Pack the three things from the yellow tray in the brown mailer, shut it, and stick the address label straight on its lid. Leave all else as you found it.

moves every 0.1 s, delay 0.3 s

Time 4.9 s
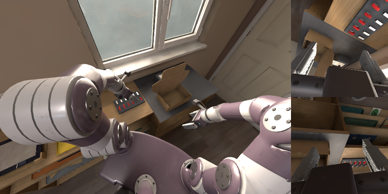C555 R567649307470593520434496425094e565539259 L476625338528592527425503566094e468532266 E523554

hold
L497500501500500501500
L490500506499501503500
L476501514498503507500
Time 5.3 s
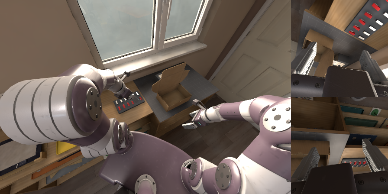C555 R567649307470593520434496425094e564539260 L475625338528592527425503566094e468532266 E523554

L459503523497505511500
L440506529495507515500
L421510530492508518500
L404513526490508521500
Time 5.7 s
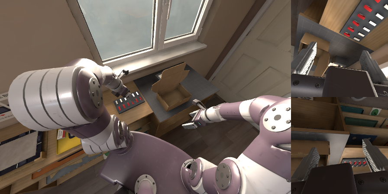C555 R567649307470593521434496425094e564539260 L468626342522594524427499568094e467532271 E523554

L389516519488508523500
L380519508485508523500
L377521496483508522500
L382520484483507521500
